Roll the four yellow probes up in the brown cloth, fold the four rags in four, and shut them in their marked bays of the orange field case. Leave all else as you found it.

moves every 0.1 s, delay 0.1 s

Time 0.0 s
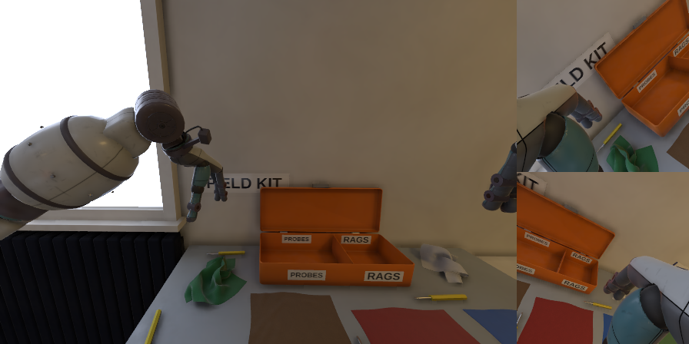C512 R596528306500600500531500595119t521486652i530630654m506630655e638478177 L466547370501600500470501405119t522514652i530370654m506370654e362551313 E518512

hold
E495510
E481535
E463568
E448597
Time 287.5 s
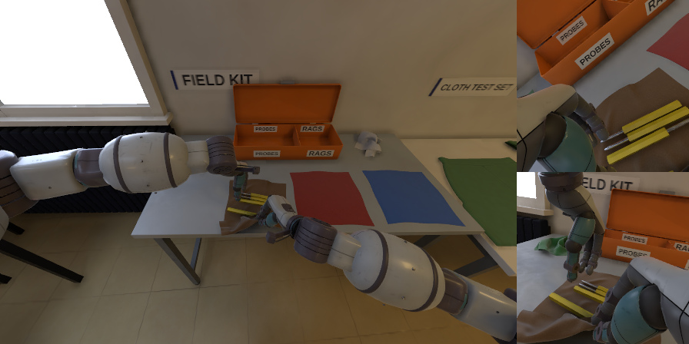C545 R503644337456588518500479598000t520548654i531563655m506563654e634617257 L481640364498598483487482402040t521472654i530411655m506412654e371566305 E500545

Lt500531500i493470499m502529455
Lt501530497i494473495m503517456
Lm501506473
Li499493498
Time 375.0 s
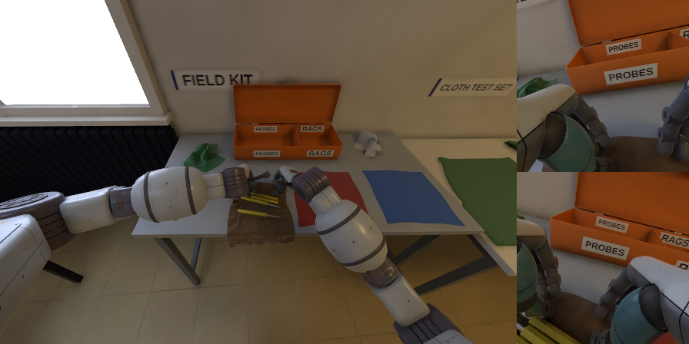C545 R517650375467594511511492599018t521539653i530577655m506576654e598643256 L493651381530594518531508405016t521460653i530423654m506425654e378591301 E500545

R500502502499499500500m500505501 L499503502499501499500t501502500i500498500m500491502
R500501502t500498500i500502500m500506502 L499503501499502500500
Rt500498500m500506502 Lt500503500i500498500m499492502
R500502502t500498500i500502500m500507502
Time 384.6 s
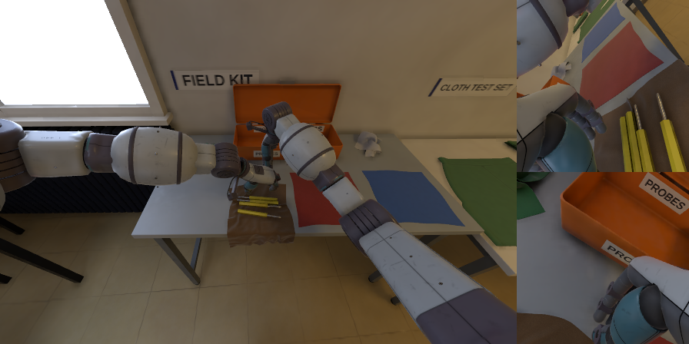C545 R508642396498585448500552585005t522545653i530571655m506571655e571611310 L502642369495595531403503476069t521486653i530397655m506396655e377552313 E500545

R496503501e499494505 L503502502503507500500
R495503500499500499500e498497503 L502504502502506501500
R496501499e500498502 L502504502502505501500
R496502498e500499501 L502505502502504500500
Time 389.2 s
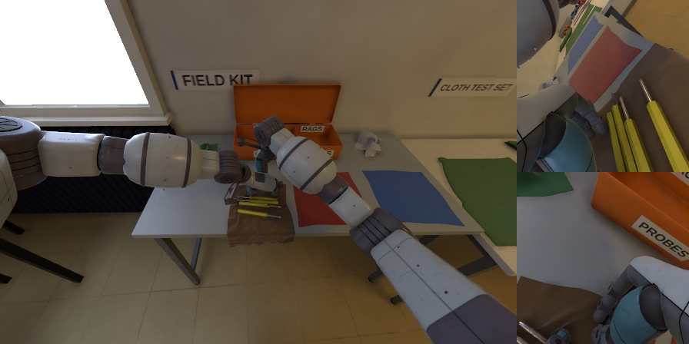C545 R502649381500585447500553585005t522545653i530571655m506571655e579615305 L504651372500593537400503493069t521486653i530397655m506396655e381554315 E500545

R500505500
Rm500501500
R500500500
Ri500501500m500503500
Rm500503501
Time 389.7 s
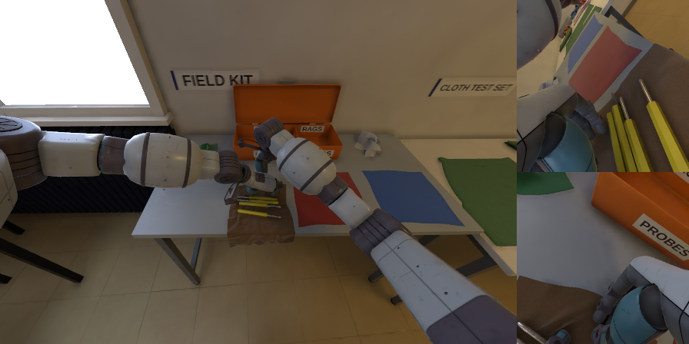C545 R502650381500585447500553585003t522545653i530570655m506569654e579615305 L504651372500593537400503493069t521486653i530397655m506396655e381554315 E500545

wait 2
Rm499503501
hold
R499502500
R500503500m500503501
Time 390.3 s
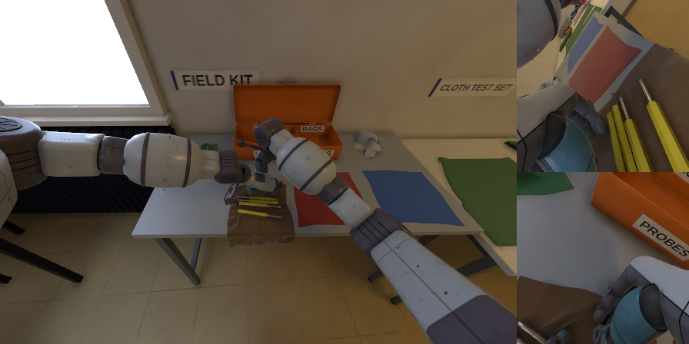C545 R502650381500585447500553585005t522545653i530571654m505570654e579615305 L504651372500593538400503493069t521486653i530397655m506396655e381554315 E500545

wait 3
R500503500m500504502
hold
R500503501
R500503503500500500500
R499503504501500500500m500505502
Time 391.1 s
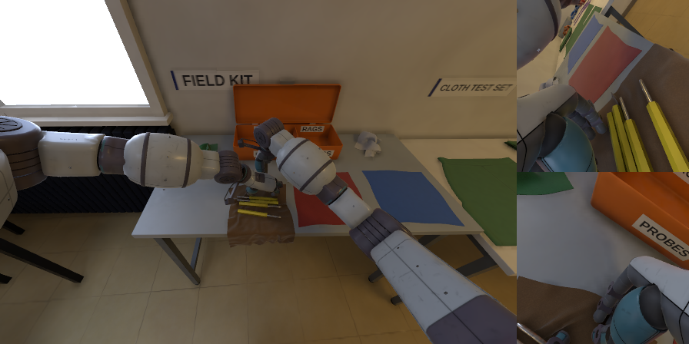C545 R502650382500585447500553585004t521545653i530570654m506569654e579615305 L504651372500593538400503493069t521486653i530397655m506396655e381554315 E500545

R500503505i500502501
R500503505502500500500m500506502
R500503505502500500500
R500503505502500500500
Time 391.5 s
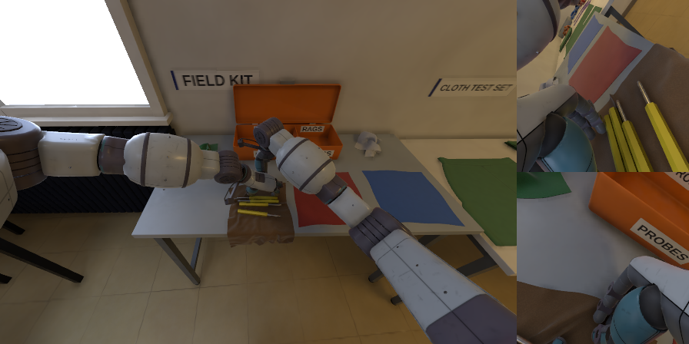C545 R502650384500587450500550587003t521545653i530569654m506570654e578615305 L504651372500593538400503493069t521486653i530397655m506396655e381554315 E500545

R501503505502500500500i500504501m500506503
R501504506
R500504505502500500500
R500503505i500505501
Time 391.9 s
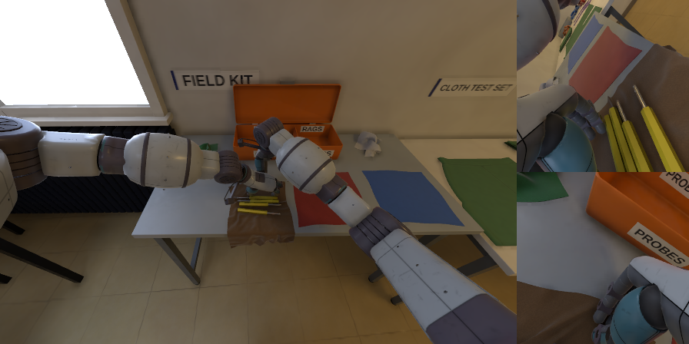C545 R502650386500588453500547588004t521545653i530569654m506570655e578615306 L504651372500593538400503493069t521486653i530397655m506396655e381554315 E500545

R500503505502500500500m499507502 Lt501501500
R500503506502500500500i500505502
R500504505502500500500i500505502
R501504505502500500500
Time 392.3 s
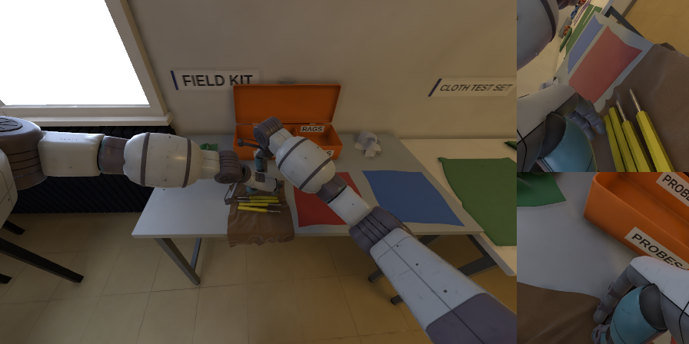C545 R502650388500589455500545589005t521545653i530569654m506571654e578614306 L504651372500593538400503493069t521487653i530397655m506396655e381554315 E500545

R501504505502500500500
R501503505502500500500
R500503505502500500500i500506502
R500504504
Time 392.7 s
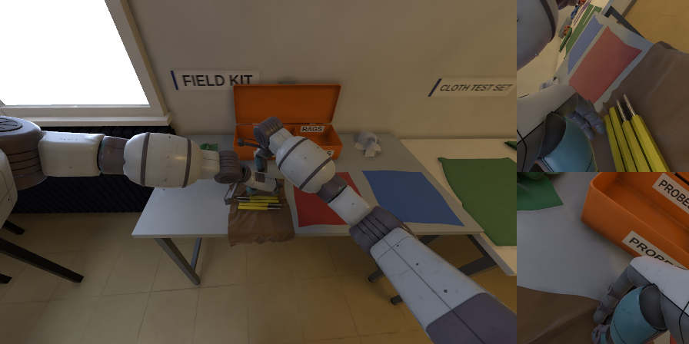C545 R502650390500590457500543590005t521545653i530570654m506572655e578614306 L504651372500593538400503493069t521487653i530397655m506396655e381554315 E500545

R500504503i500506501m500504502
Ri500507501
Rm500503502
hold
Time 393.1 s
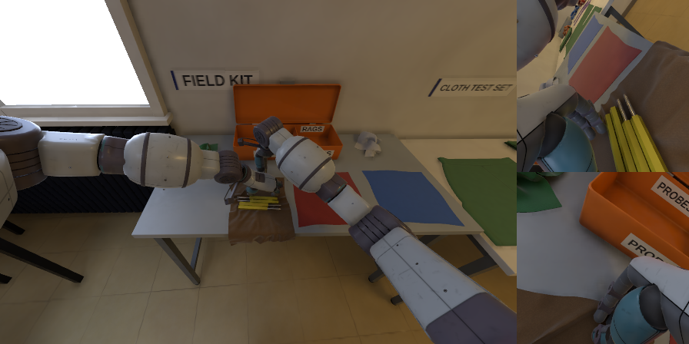C545 R502650391500591458500542591005t522545653i529570654m506572655e578614306 L504651372500593538400503493069t521487653i530397655m506396655e381554315 E500545

Ri501506502
R500504500500500500500 Lt500501500
Rm500503502
hold
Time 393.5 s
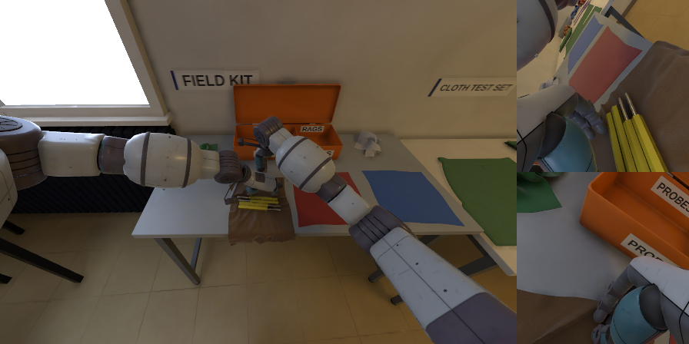C545 R502650391500591459500541591005t522545653i530571654m506572655e578614306 L504651372500593538400503493069t521487653i530397655m506396655e381554315 E500545

R501504500500500500500i500506502m500503501
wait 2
R500504500 Lt501501500
Rm500502501
R500504501
R501504502
R501504503500500500500
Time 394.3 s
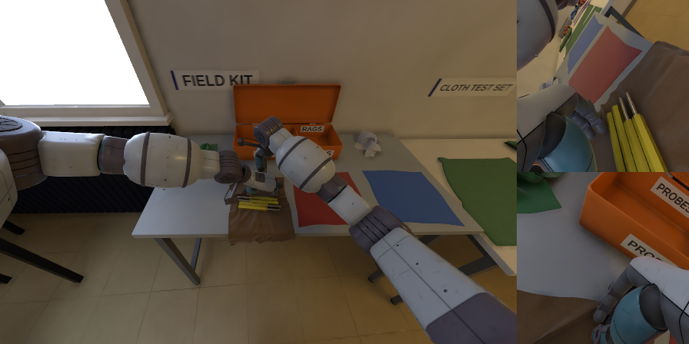C545 R502650392500591459500541591005t522545653i530570654m506571655e578614306 L504651372500593538400503493070t521487653i530397655m506396655e381554315 E500545

R501504504m499502501
R501504504
R501504504
R501504504501500500500i500508503
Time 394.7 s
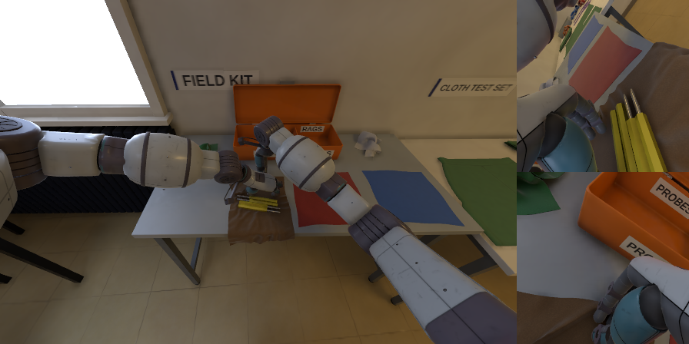C545 R502650393500591459500541591005t522545653i530570654m505571655e578614306 L504651372500593538400503493070t521487653i530397655m506396655e381553315 E500545

R501504503m500502501
R501504502
R501505502m500502500
Ri501510502
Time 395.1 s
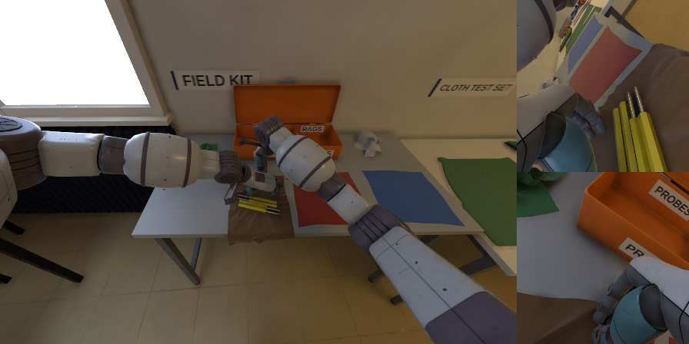C545 R502650394499592460499540592004t522545653i530569655m505571655e578613307 L504651372500593538400503493070t521487653i530397655m506396655e381554315 E500545

hold
R501504501i501511502
Rm501502501
Ri500511502
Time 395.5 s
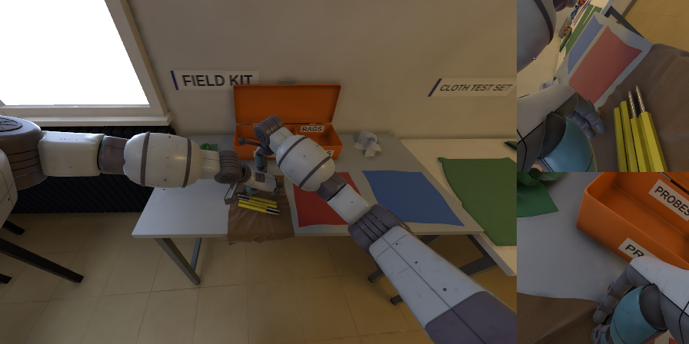C545 R502650394499592460499540592004t522545653i530569654m505571654e578613307 L504651372500593538400503493070t521487653i530397655m506396655e381554315 E500545

hold
Ri500511503m500501501
L500501500
L500501498499499500500
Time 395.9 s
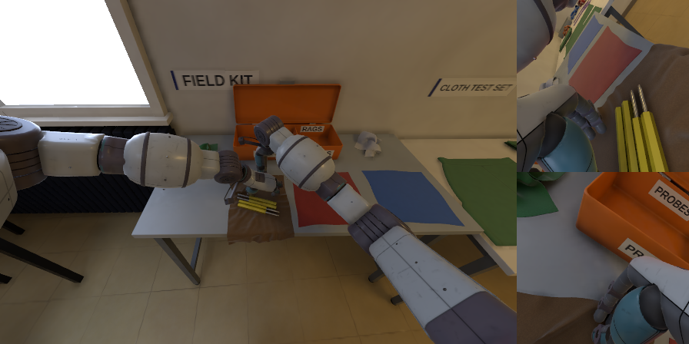C545 R502650394499592460499540592005t522545653i530571654m506571655e578613307 L504651372500593538400503493070t521487653i530397655m506396655e381554315 E500545

L500501497t502501501
Rm499501501 L500500497499499500500
L500501497499499500500
Rm499500500 L500501497499498500500t501501500
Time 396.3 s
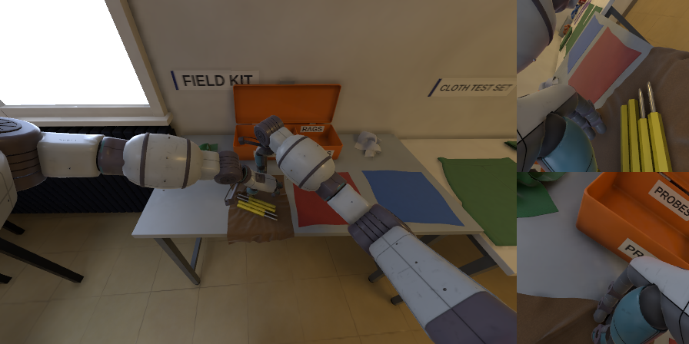C545 R502650394499592460499540592005t522545653i530571654m506571655e578613307 L504651370499593537400503492070t522487654i530397655m506396655e381554315 E500545

L500501496
L500501496499499500500t501501499
L500500497499499500500
Rm501500500 L500500497499498500500
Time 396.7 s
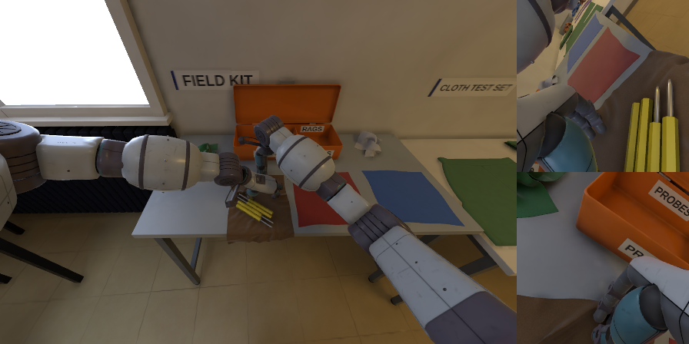C545 R502650394499592460499540592005t522545653i530571654m505571655e578613307 L504651368499594535401502490070t522488653i530397655m506396655e380555314 E500545

L500500496
L500501496499499500500
L500501496498499500500
Ri501510503 L500501496t501500500
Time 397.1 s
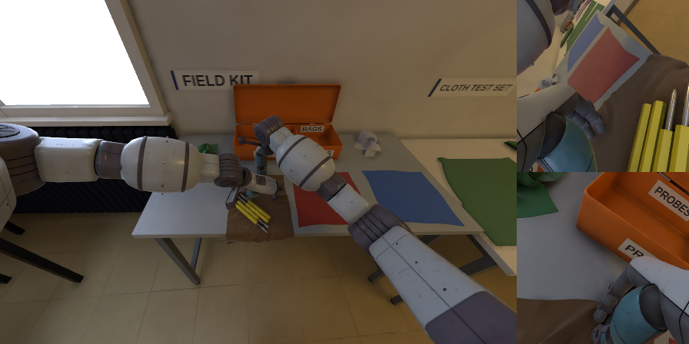C545 R502650394499592460499540592005t522545653i530571654m506571655e578613307 L504651367498594534401502488070t522488653i530397655m506396655e379556314 E500545

L500501496499498500500t500500501
L500501497499498500500t500500501
L500501496t500501500
L500500496499499500500t501500500
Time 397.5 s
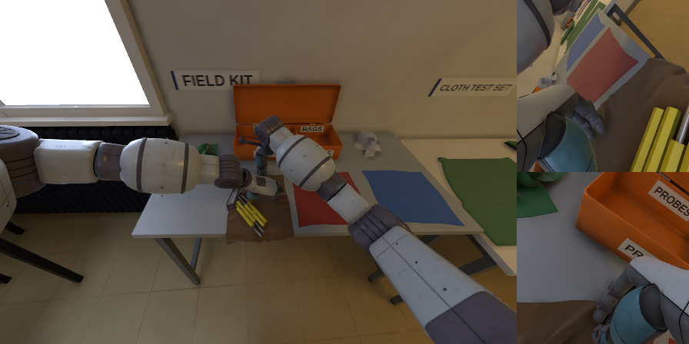C545 R502650394499592460499540592005t522545653i530570655m506571655e578613307 L504651365497595532401502486070t521487654i530397655m506396655e379557313 E500545

Ri500510503 L500501496t501500499
L500501497499498500500
L500501498
L500500499499499500500t500501500
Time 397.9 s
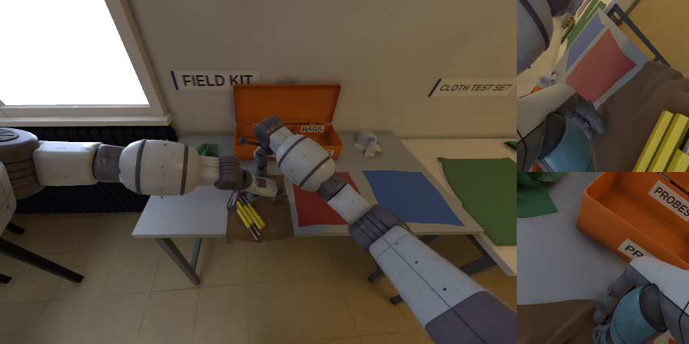C545 R502650394499592460499540592005t522545653i530570655m506571655e578613307 L504651363496595531401502484069t521487653i530397655m506396655e378558313 E500545

L500500499t500501500
hold
Ri500511502
hold
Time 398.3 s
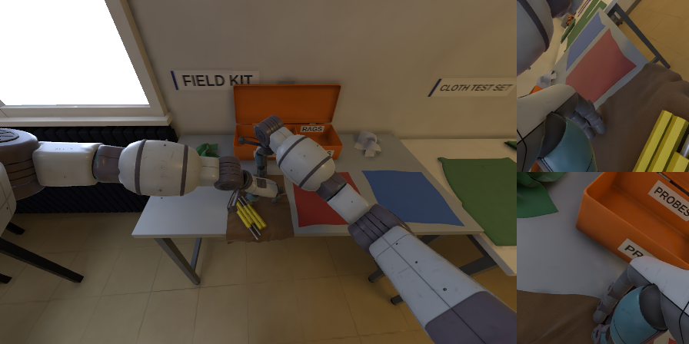C545 R502650394499592460499540592005t522545653i530570655m506571655e578613307 L504651362496595531401502484070t521487653i530397655m506396655e378558313 E500545

Lt500500501
hold
Ri501511503
L500501501
L500502502
hold
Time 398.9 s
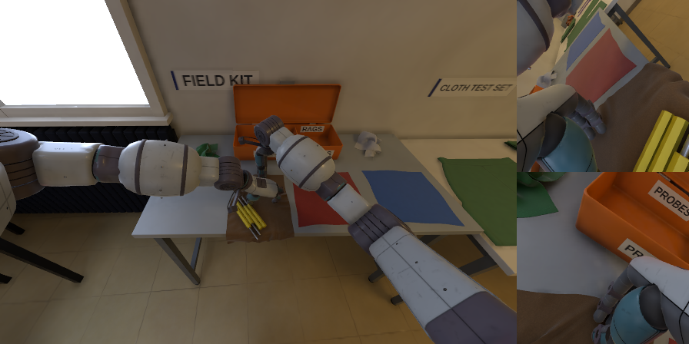C545 R502650394499592460499540592005t522545653i530571655m506571655e578613307 L504651362496595531401502484070t521487654i530397655m506396655e378558313 E500545

L500501501
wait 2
L500498501
L500495502i500501500m500501500
L501491503t500499500
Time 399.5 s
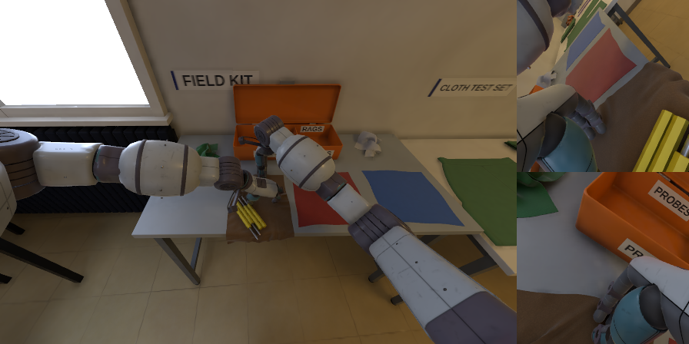C545 R502650394499592460499540592005t522545653i530571655m506571655e578613307 L504651362496595531401502484070t521487654i530397655m506396655e378558313 E500545

L500488503t500493500i499505500m500503500
L498485501499500499500t500499500i500502500
R500505500 L494485497498500498500t500497500i500503500m500505500e492485496
L490488493497501497500t500497500i500504500m500505500
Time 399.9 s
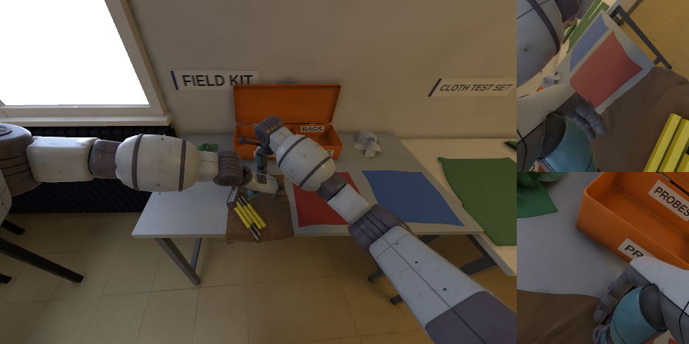C545 R502650394499592460499540592005t522545653i530571655m506571655e578613307 L504646363497595531401502483063t521484654i530401655m506399655e377555313 E500545

L488491489496501496500i500505500m500505500
Ri500510502 L486497487495501496500t500496500i500505500m500505500
L485498486495501496500t500496500i500505500m500505500
L485500486495501496500t500496500i500505500m500505500
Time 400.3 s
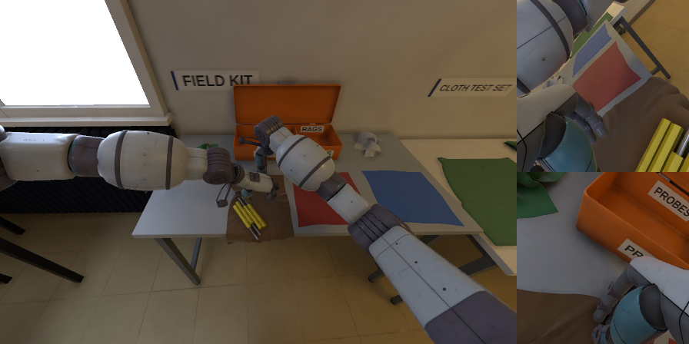C545 R502650395499592460499540592005t522545653i530571655m506571655e578613307 L500642359502596526401506485055t522481654i530406655m506405655e371551309 E500545

L486500486496501496500t500495500i500505500m500505500
L486500486496501496500t500495500i500505500m500505500
L485500486495500496500t500495500i500505500m500505500
L485500486495500496500t500494500i500505500m500505500
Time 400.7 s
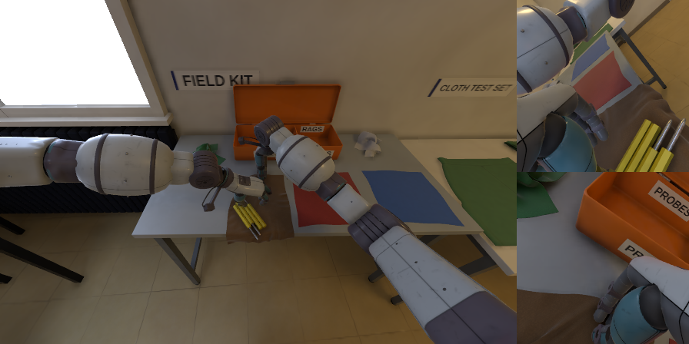C545 R502650394499592460499540592005t522545653i530571654m506571655e578613307 L494642352508597521402511485043t522475654i530412655m506412655e365549303 E500545

L486500486495501496500t500494500i500505500m500505500e486493487
L486500486496501495500t500494500i500505500m500505500e487493487
L486500487496501496500t499494500i500505500m500505500e485496485
L486501486495501496500t499494500i500505500m500505500e486502484
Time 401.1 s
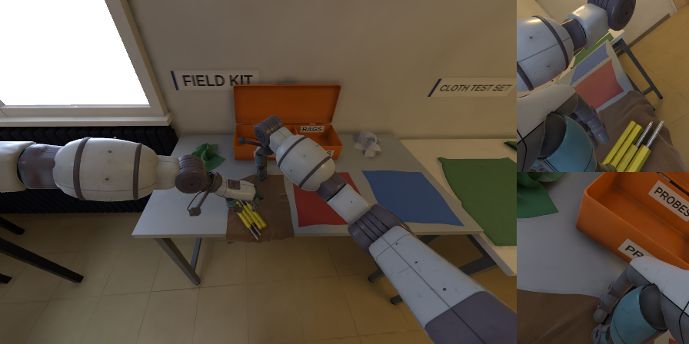C545 R502650394499592460499540592005t522545653i530571654m506571655e578613307 L488641346514598515402516485029t522468654i530419655m506418655e358547297 E500545

L486500486495501496500t500494500i500505500m500505500e485505482
Ri500509503 L486501485495501496500t500493500i500505500m500505500e484508480
L486502485496501496500t501493498i500505499m500502499e486511480
L487504486496501496500t500498500i500502500m500501500e486511480
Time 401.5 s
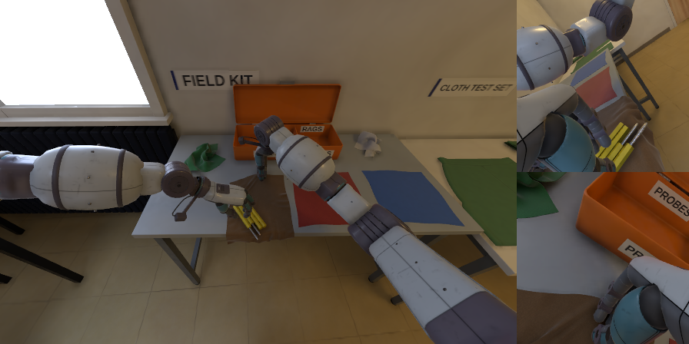C545 R502650394499592460499540592005t522545653i530571655m506571655e578613307 L482641340519598509403521485015t522461654i530425655m506425655e352548290 E500545

L488506486496501497500t500497500i500503500m500504500
Ri501509502 L492508488497501498500t500496499i500503499m500501500
L495510491t500499500i500502500
L499509495499500499500t500499500i500501500m499500500
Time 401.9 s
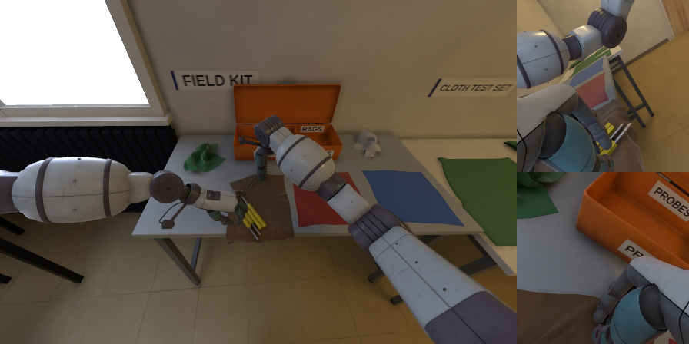C545 R502650394499592460499540592005t522545653i530571655m506571655e578613307 L478643334524597504404524486007t522456653i530429655m506428654e347552283 E500545

L500508497t500492498i500505498m500504499
Lt500499500i501500500m500501500
Lt499500500i500499500
Lt499504501i500497501m500500501
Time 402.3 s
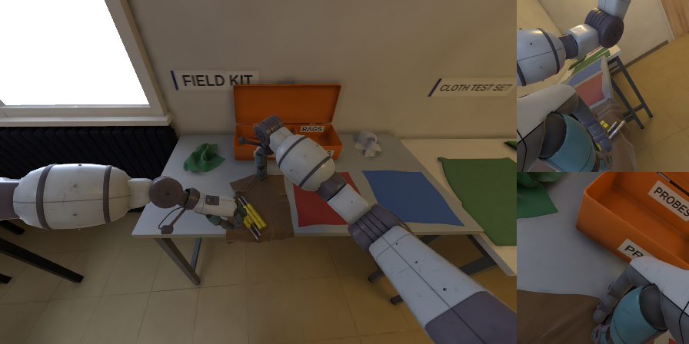C545 R502650394499592460499540592005t522545653i530571655m506571655e578613307 L477646332525597504404525485000t522451652i530432653m506429654e347554281 E500545

hold
hold
L499503501500499500500
L499505501
L498506501500498499500
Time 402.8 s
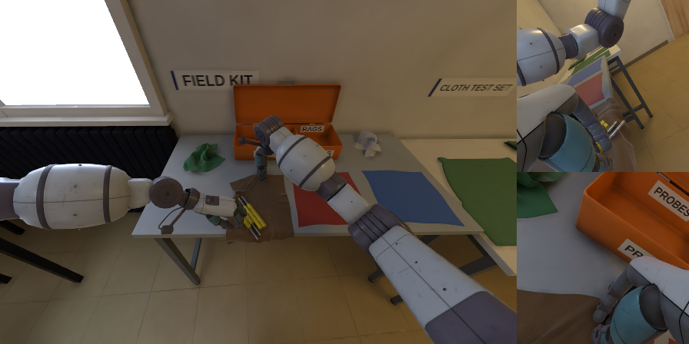C545 R502650394499592460499540592005t522545653i530571655m506571655e578613307 L477647332525597504404525485004t521454653i530430654m506429655e347554281 E500545

L499505501500498499500
L498505501500498499500
L499505501500498499500
L499506501
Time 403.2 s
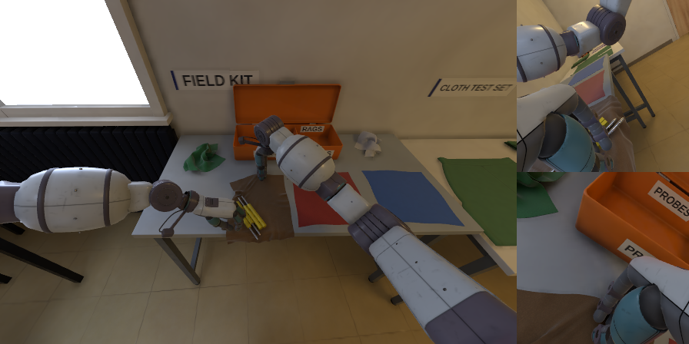C545 R502650394499592460499540592005t522545653i530571655m506571655e578613307 L477648332526597504405526483005t521454653i530430654m506429655e347555281 E500545

L499506501
Ri500509502 L500506501
L500506501
L500506500
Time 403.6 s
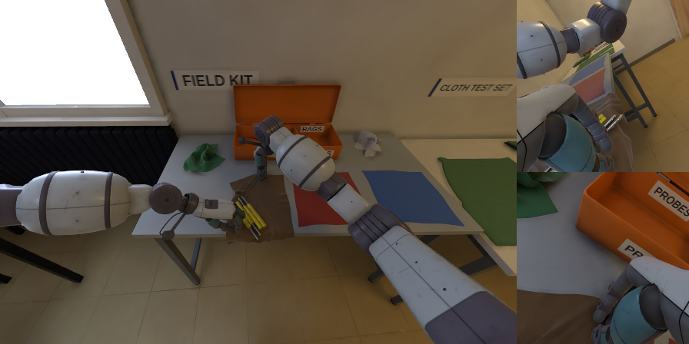C545 R502650394499592460499540592005t522545653i530571655m506571655e578613307 L476650332526596505405526481005t521454653i530430654m506429655e346557280 E500545

L500505501
R500501501500500500500 L500500501
R500501501
hold
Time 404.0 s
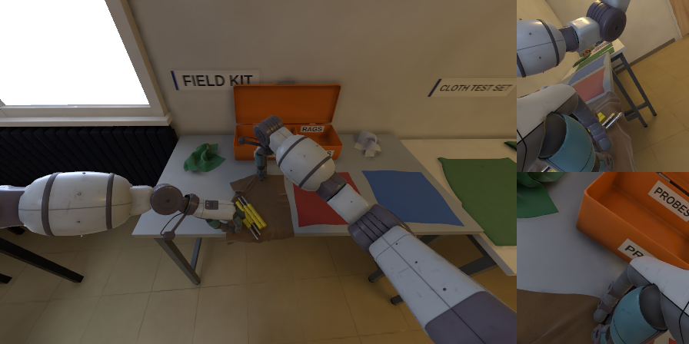C545 R502650394499592460499540592006t522545653i530572655m506571655e578613307 L476651332526596505405526481004t521453653i530430654m506429655e347557281 E500545

hold
Ri500506502
Ri500505502
hold
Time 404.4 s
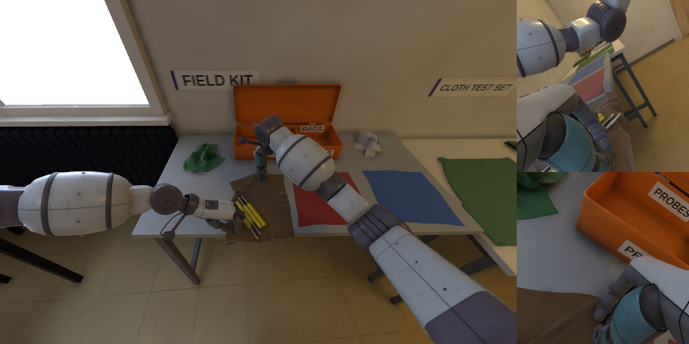C545 R502650394499592460499540592006t522545653i530573655m506571655e578613307 L476651332526596505405526481004t521454653i530430654m506429655e347557280 E500545

Ri500504501 L501501500t500501500i500499500m500499500
L501502500500501501500
Ri500504501 L502503500500502502500t500503500i500498500m500498500
Ri501503501 L502503500500502502500
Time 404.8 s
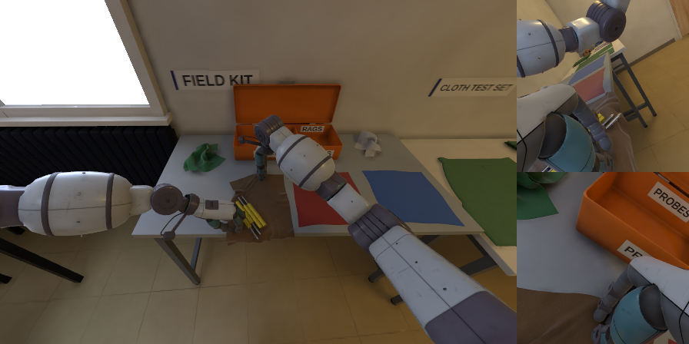C545 R502650394499592460499540592006t522545653i530573655m506571655e578613307 L477651332526597505405526482005t521454653i530429654m506429655e347557281 E500545

L502503500500502502500t500505501i500498501m500498500
L502503500499502502500i500499500
Ri500502500 L502503500499502502500t501506501i500498500m500498500
L502503500500502502500t501506501
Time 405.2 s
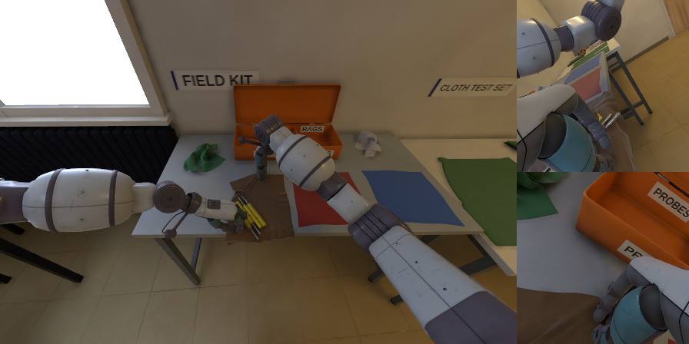C545 R502650395499592460499540592006t522545653i530572656m506571655e578613307 L477651332523597504404523485009t521456653i530427655m506426655e348556283 E500545

L502502500500502502500t501507501i500498500m500498500
Ri500502500 L502502499499502502500t500508501
L502502499499502502500t500509501i500498500m500498500
L502503499500502502500
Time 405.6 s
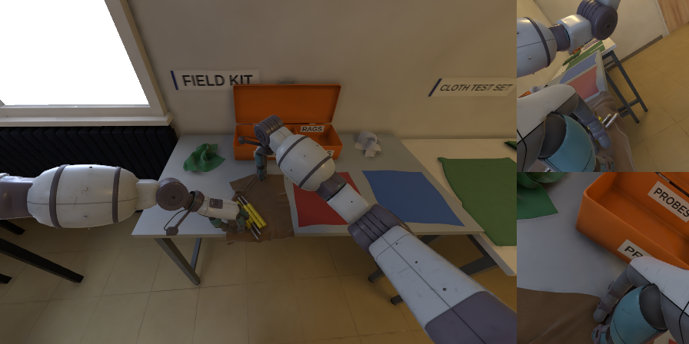C545 R502650394499592460499540592006t522545653i530572655m506571655e577613307 L478651332520598503403520487014t521459653i530425655m506424655e349555285 E500545

Ri500501501 L502503500500502502500t501509501i500497500m500497500
L502503500499501502500t501509501
L502502500499500502500t501510501i500496500m500497500
L502502500499499502500t500511502m500497500
